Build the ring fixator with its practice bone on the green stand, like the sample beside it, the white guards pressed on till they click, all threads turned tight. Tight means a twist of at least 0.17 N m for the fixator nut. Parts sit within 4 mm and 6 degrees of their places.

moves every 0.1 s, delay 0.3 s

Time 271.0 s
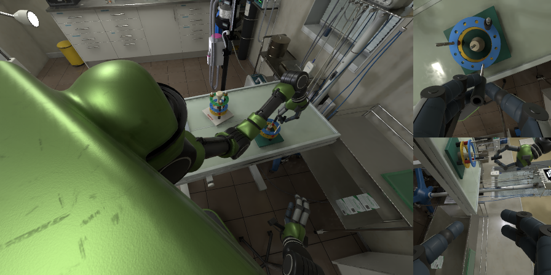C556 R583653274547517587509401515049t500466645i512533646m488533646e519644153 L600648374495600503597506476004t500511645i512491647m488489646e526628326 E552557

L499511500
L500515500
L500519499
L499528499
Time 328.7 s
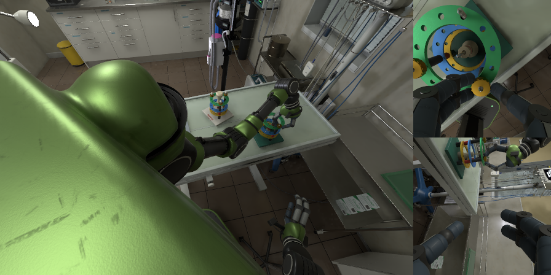C556 R583653274547517587509401515049t500466645i512533646m488533646e519644153 L599660373498600504583503444022t500520646i512481647m488482647e524628326 E552557

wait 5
L499496499
L499484499
L496471500500499500500
L481467503500495500500
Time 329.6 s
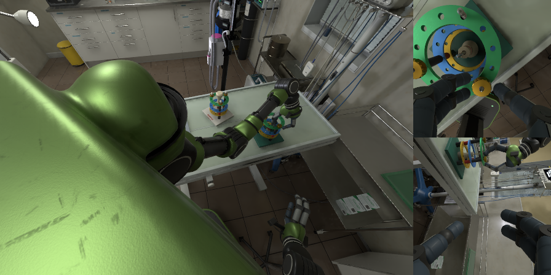C556 R583653273547517587509401515049t500466645i512533646m488533646e519644153 L599660373498600504583503444030t500524646i512477647m488477647e524628326 E552557

L462472507500490500500
L445484510500486500500
L436495512500484500500
L433503513500483500500
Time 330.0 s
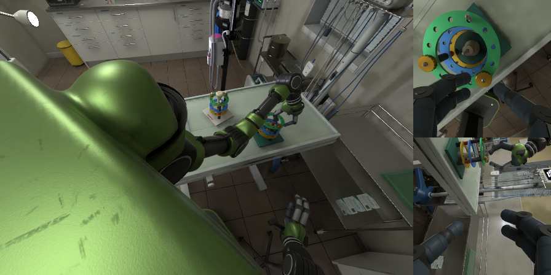C556 R583653274547517587509401515049t500466645i512533646m488533646e519644153 L596651374498600504584503446030t500524646i512477647m488477647e522629328 E552557

L433506513499483500500
L434507513499483501500
L434507513500483501500
L434508513500483501500
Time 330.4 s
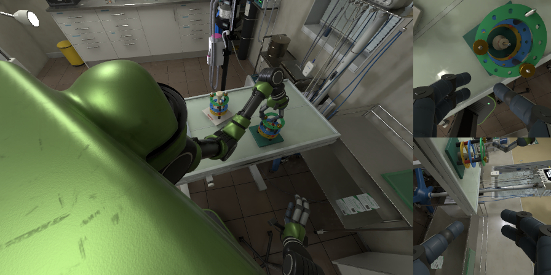C556 R584653273547517587508401515049t500466645i512533646m488533646e519644153 L575649379499600504593503464030t500524646i512477647m488477647e509638326 E552557

L433509513500483500500
L433509513500483500500
L434510513500483501500
L434510512500483501500
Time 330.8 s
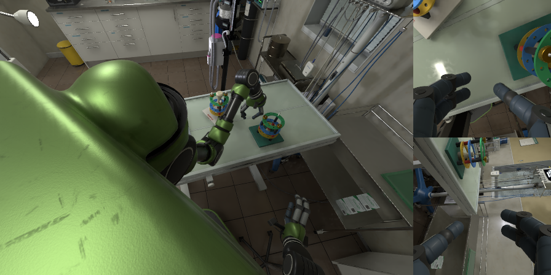C556 R584653274547517587508401515049t500466645i512533646m488533646e519644153 L551652384498600502599503484030t500524646i512477647m488477647e497644323 E552557

L434511512500483501500
L434511512500483500500
L434511513500483500500
L434511512500483500500
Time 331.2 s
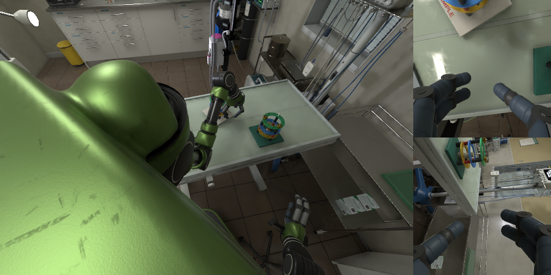C556 R584653274547517587508401515049t500466645i512533646m488533646e520644153 L528656389497600502600502505030t500524646i512477647m488477647e486648319 E552557

L434511513500483501500
L435512512500483501500
L435512512500483501500
L435512512500483500500
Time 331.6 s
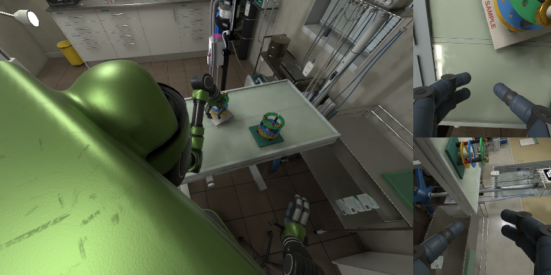C556 R584653274547517587508401515049t500466645i512533646m488533646e520644153 L508660393498600501597502523030t500524646i512477647m488477647e480649317 E552557

L434513512500483500500
L434513513500483500500
L435513513500483501500
L435513513500483501500
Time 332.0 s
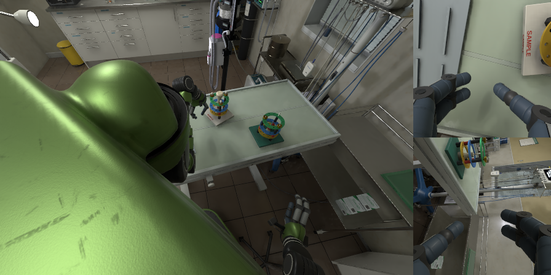C556 R584653274547517587508401515049t500466645i512533646m488533646e520644153 L482665399498600499589502545030t500524646i512477647m488477647e471650316 E552557

L435513512500483501500
L435514512501483501500
L435514512501483500500
L435515511501483500500
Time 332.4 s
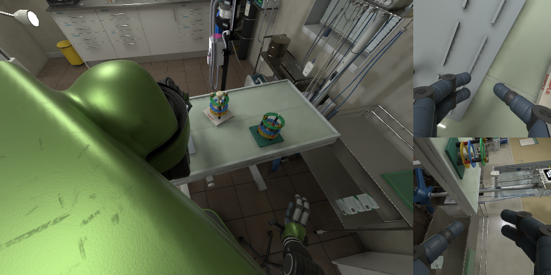C556 R584653274547517587508401515049t500466645i512533646m488533646e520644153 L459670404498600498578502563030t500524646i512477647m488477647e465649318 E552557

L435514512500483500500
L436515512500483501500
L436515512500483501500
L436516512501483501500
